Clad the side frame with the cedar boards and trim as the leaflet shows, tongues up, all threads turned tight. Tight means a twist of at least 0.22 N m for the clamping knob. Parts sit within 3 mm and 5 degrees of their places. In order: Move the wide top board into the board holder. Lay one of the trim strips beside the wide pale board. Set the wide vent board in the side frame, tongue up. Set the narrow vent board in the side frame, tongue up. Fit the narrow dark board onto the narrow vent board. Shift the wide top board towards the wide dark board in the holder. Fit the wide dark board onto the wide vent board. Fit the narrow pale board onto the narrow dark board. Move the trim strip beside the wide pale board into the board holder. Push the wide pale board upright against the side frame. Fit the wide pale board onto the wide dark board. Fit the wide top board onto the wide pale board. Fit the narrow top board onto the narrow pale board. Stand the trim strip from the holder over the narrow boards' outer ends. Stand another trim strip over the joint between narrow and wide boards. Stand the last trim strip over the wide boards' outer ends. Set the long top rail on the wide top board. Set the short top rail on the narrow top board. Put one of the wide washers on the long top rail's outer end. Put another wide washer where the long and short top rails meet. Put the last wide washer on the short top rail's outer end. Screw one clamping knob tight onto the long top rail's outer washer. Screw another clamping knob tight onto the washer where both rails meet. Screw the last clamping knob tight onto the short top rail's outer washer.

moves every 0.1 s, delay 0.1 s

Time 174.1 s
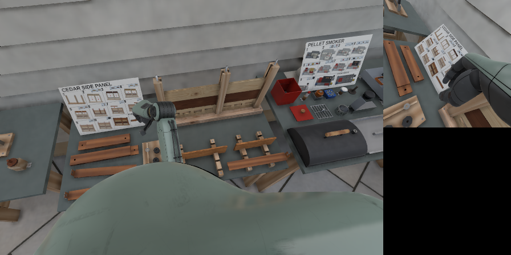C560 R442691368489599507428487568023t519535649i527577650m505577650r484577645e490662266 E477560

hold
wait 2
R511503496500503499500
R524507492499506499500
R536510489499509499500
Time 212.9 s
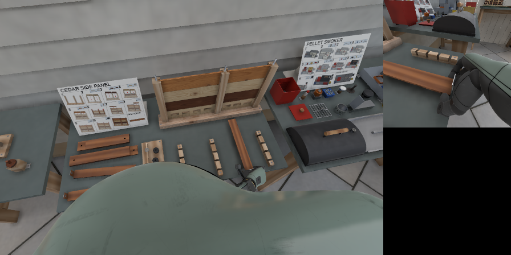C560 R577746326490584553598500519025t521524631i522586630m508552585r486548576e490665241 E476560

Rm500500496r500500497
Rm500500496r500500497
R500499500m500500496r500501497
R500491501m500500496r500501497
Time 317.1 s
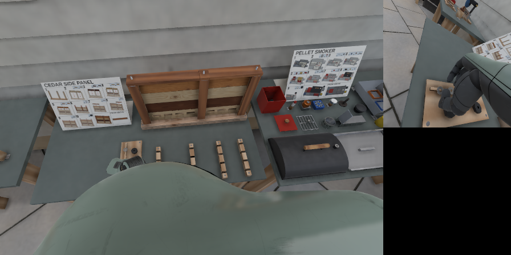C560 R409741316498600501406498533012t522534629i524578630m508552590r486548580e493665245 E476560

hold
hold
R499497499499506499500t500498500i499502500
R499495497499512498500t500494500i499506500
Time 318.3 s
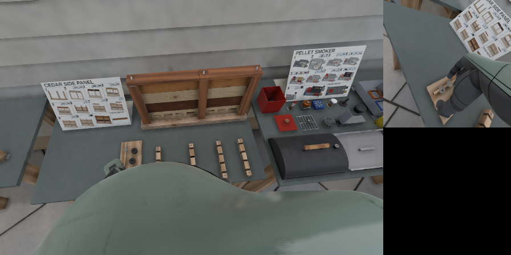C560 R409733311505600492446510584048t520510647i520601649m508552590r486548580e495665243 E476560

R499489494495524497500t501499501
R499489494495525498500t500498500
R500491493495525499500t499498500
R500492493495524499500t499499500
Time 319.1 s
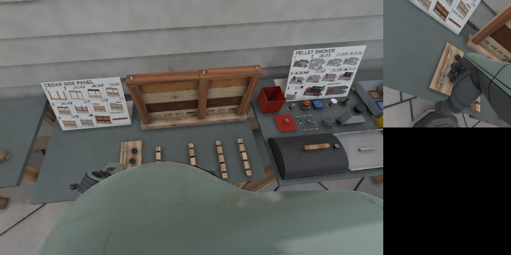C560 R408729305498597477510523597051t520508648i520604650m508552590r486548580e488665248 E476560

R500518499
hold
R500502500500500500500
hold
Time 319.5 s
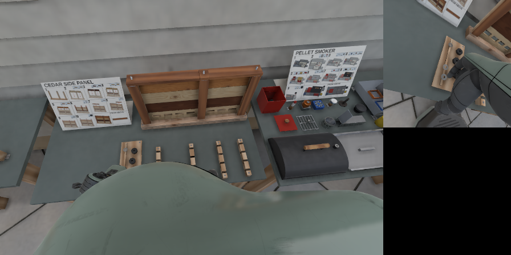C560 R408734305496597476516524596051t520508648i520604650m508552590r486548580e486664249 E476560

hold
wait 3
R500499502501494500500t500504497i500495497
R500499504503487500500t500509490i500492491
R500498506504481500500t501512483i501490486
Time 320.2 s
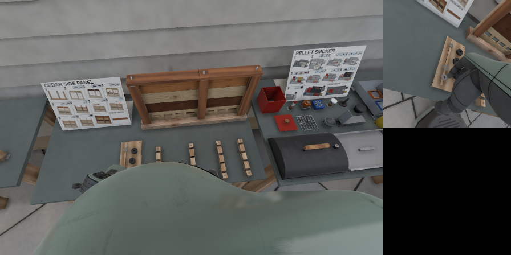C560 R408734305497597476512524596049t520509648i520603649m508552590r486548580e486664248 E476560

R500498507505476500500t502510484i502491485
R500498507506474501500t502508490i502491490
R500498507506474502500t501509496i502491495
R500497507505475502500t500509499i501490499
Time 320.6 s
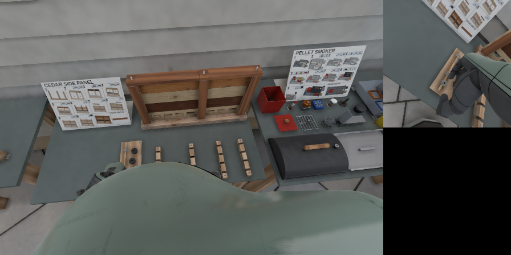C560 R408733308504599484479517596028t522523630i522589632m508552590r486548580e491665246 E476560

R500497507505475503500t500507500i501495500
R501498507505475503500t500504500i501496500
R502499507504475503500t500500499i500498500
R501499507503476504500t500500499
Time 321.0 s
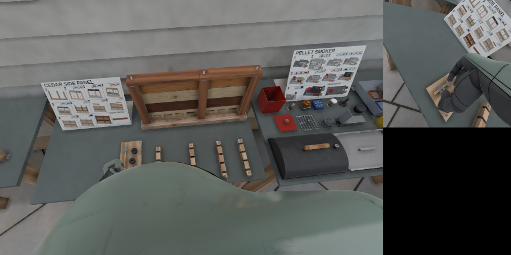C560 R408732312505600494439508579014t522533629i523580631m508552590r486548580e496665243 E476560

R501500506503478504500t500502500i500499500
R501504506503479503500t501500500i500497499m500500499r500500499
R502509506503479503500t500500501i500499500m499500500
R502513506502482504500t500500499i500499500m500501500
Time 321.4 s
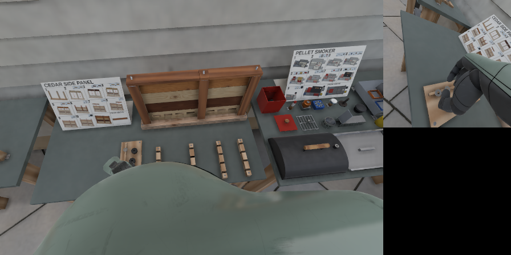C560 R409733315501600499418502558013t522533629i523578631m508552590r486548580e496665242 E476560

R501519504501489503500t500502500i500501500m500500501
R500521502501495501500
R500513500
hold
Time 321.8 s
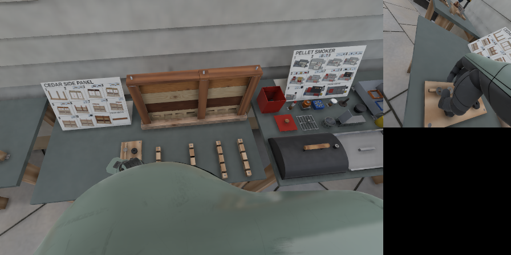C560 R409740317498600501409497541012t522534629i523578630m508552590r487548579e494665244 E476560

hold
R501500500
R501502500
R501510500
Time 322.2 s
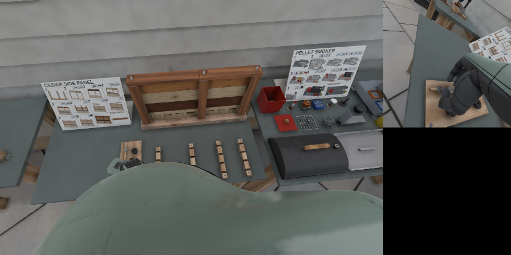C560 R409742317498600501409497541011t523535629i523578630m508552590r487548579e494665244 E476560

R501518500
R500519500
R500514500
R500507500
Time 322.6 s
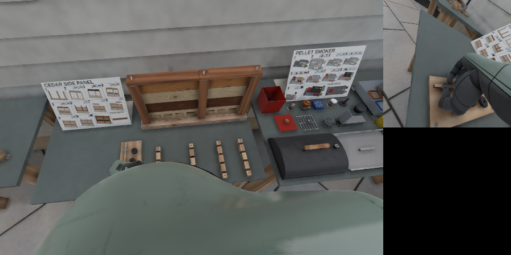C560 R409748317498600501409498541011t523535629i523578630m508552590r487548579e493665246 E476560

hold
hold
Rt500501500i500498500
R500500500499500501500t500504500i501495500
hold
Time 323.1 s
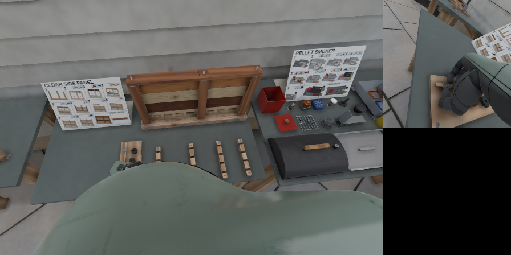C560 R409749317498600501409497541011t523535629i523578630m508552590r487548579e492665246 E476560

R500500500500500500500t500503500i501495500
R500500500t500502500i500495500
Rt500499499i500499499m500500499
Rt500501498i500498498m500500496r500500497
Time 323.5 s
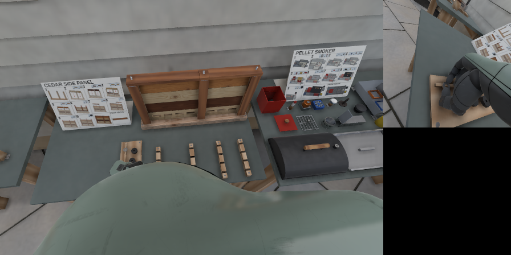C560 R409749317497600501409497541006t522538629i524573631m508552590r487548579e492665246 E476560

Rt500502498r500500496
Rt500504498i500497499m500500496
Rt500504499m500500496r500500497
R500499500m500500496r500500497
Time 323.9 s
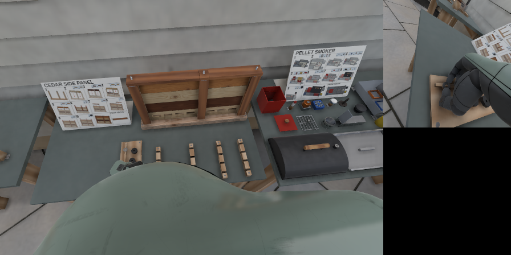C560 R409750317497600501409497541006t522537628i524573630m508552585r487548576e492665246 E476560

R500496500m500500496r500500497
R500491501i501496499m500500496r500501497
R500483502
R501474505m500501497r500501498
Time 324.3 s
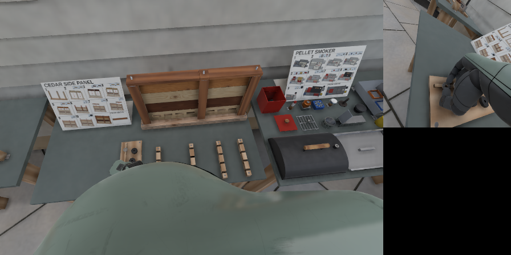C560 R409747317497600501409497541006t522537629i524572630m508553580r487549572e493665245 E476560

R503465512499500500500
R505458521t501504498r500501498
R506456528
R506457531
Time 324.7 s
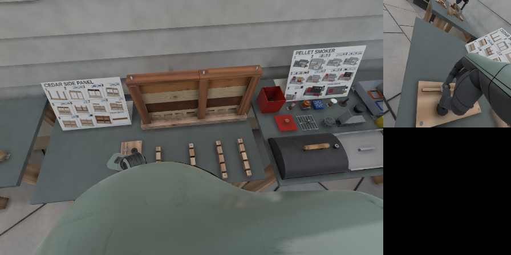C560 R411733322497600500409497541006t522537629i524572631m508553578r486550570e493665246 E476560

R507458531
R507458531
R507458531
R507458532
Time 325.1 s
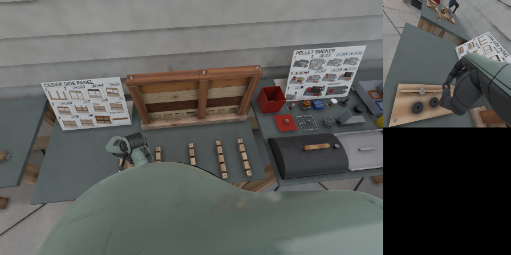C560 R414714335497600500409497541006t522537629i524572631m508553578r486551569e489664253 E476560

R507458532
R507459532500499499500
R507459532
R507459532
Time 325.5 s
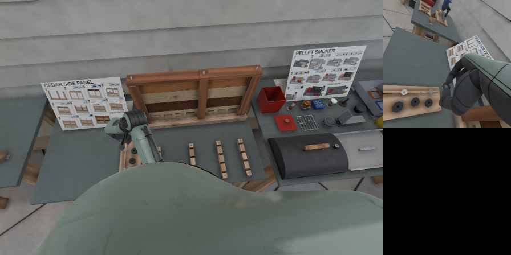C560 R417696349497600500409497541006t522537629i524572631m508553578r486551569e484662266 E476560

R507458531
R507458531
R508459532
R507459532
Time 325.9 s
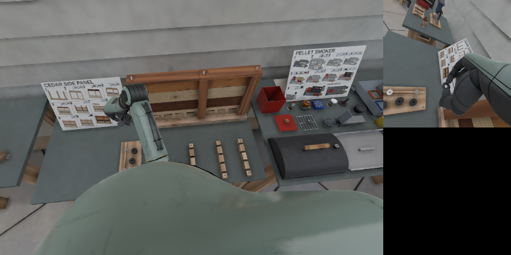C560 R421675365497600500409497540006t522537629i524572631m508553578r486551569e479654287 E476560

R508460533
R509461535
R510462536
R510463536
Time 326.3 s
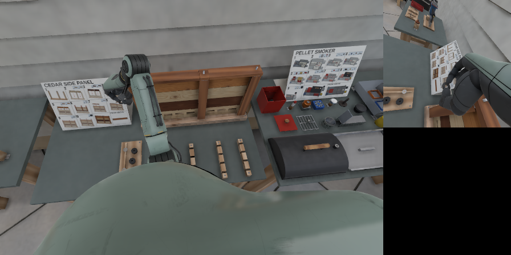C560 R424660378497600500409498540006t522537629i524572631m508553578r486551569e477647300 E476560

R511465537
R511467538501501500500
R511473537
R510482533
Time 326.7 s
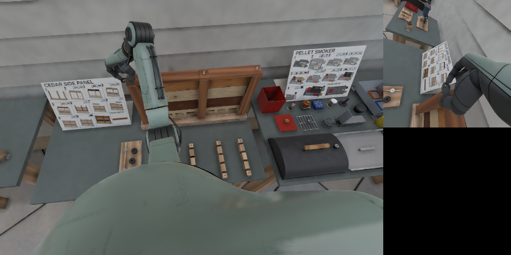C560 R429642396497600500409498541006t522537629i524572631m508553578r486551569e477630319 E476560

R507499522
R503514509
R500514502
hold
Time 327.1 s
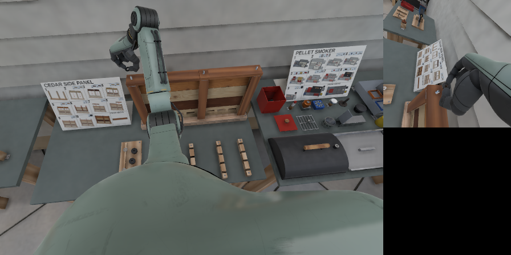C560 R432643404497600500409498541006t522537629i524572631m508553578r486551569e478627322 E476560

R500500499500500500500
hold
R501501500
R500509500
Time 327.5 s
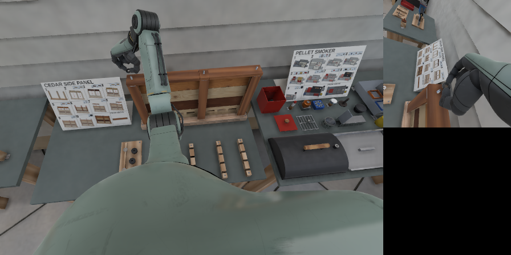C560 R432644404497600500409498541006t522537629i524572631m508553578r486551569e478627322 E476560

R501517499
R501518499
R500513500
R500508500
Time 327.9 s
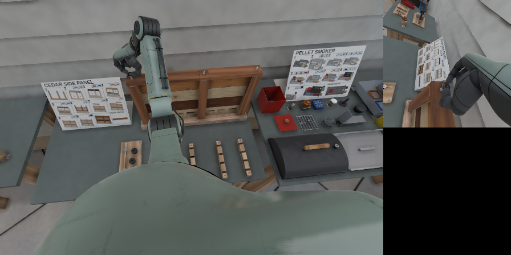C560 R432650404497600500409498541006t522537629i524572631m508553578r486551569e479630320 E476560

R500505499
R500503500
R500502500t502503499i500497499
Rt502504499
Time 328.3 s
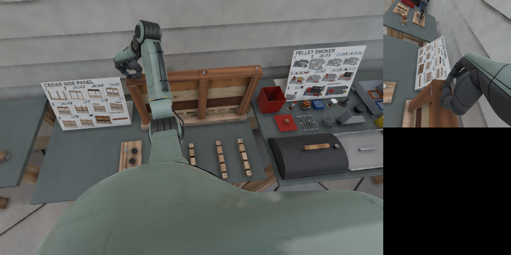C560 R432652404497600500409498541006t522537629i524572631m508553578r486551569e479630320 E476560

hold
hold
R500496499t501503499
R500490499t500502499i500498499m500500502r500500502
